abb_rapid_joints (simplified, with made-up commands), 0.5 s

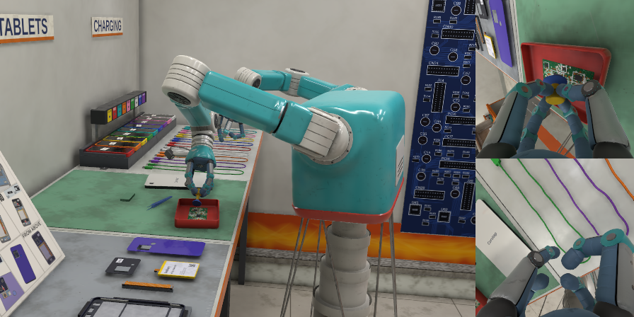R joints 88 58 -64 118 81 -84 -121, 469 -150 914, 33 12 -94, -88 -33 -35, 6, tips 0 0 123, 19 0 91, 0 19 91, -19 0 91. L joints 111 45 -107 111 -69 100 57, 361 247 860, -24 61 -75, 86 -22 -45, 11, tips 0 12 119, 11 0 120, 0 -12 121, -13 0 121. Torso joints 319. Base. Camera -225 1464 1303, 35 -90 -25, -93 -38 4
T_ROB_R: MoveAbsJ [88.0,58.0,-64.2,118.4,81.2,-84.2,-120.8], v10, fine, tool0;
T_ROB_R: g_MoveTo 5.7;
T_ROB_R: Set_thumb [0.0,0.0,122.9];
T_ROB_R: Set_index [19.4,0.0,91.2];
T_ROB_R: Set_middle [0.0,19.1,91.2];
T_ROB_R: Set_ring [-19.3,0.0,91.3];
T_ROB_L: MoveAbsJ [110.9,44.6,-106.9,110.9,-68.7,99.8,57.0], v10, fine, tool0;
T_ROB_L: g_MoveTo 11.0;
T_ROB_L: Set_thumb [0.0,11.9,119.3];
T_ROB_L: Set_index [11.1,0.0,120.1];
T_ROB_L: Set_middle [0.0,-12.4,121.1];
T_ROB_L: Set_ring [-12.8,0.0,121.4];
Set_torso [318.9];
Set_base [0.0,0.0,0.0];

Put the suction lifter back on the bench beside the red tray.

T_ROB_R: MoveAbsJ [88.1,58.1,-64.1,118.4,81.3,-84.2,-120.8], v10, fine, tool0;
T_ROB_R: g_MoveTo 6.4;
T_ROB_R: Set_index [19.0,0.0,91.7];
T_ROB_R: Set_middle [0.0,19.7,91.5];
T_ROB_R: Set_ring [-19.0,0.0,91.8];
T_ROB_L: MoveAbsJ [112.0,46.1,-106.5,112.0,-68.3,98.9,56.5], v20, fine, tool0;
T_ROB_L: g_MoveTo 0.0;
T_ROB_L: Set_thumb [0.0,-15.4,96.9];
T_ROB_L: Set_index [-27.8,0.0,80.1];
T_ROB_L: Set_middle [0.0,27.4,79.1];
T_ROB_L: Set_ring [27.3,0.0,79.1];
Set_torso [318.1];
Set_base [-0.2,0.0,0.0];
